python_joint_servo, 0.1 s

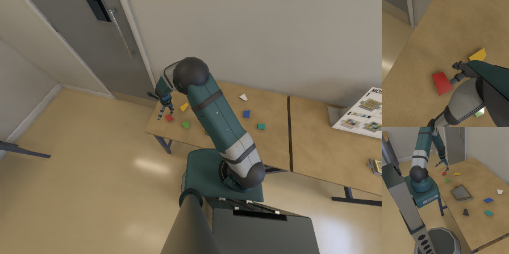R joints -45 51 94 35 72, 409 395 87, -53 28 -80, 71 -36 -60, 96, tips 15 -12 123, 25 135 106, 4 108 125. Torso joints 771. Base. Head 5 66. Camera -1 178 849, 41 4 -91, 9 -100 0
arm.servo_j([-0.777, 0.886, 1.638, 0.616, 1.251])
arm.gripper.move(0.096)
arm.move_thumb(0.015, -0.012, 0.123)
arm.move_index(0.025, 0.135, 0.106)
arm.move_middle(0.004, 0.108, 0.125)
torso.move(0.771)
base.move(0.000, 0.000, 0.000)
head.move(0.090, 1.149)

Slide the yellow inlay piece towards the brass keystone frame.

arm.servo_j([-0.714, 0.927, 1.547, 0.666, 1.532])
arm.move_index(0.025, 0.136, 0.105)
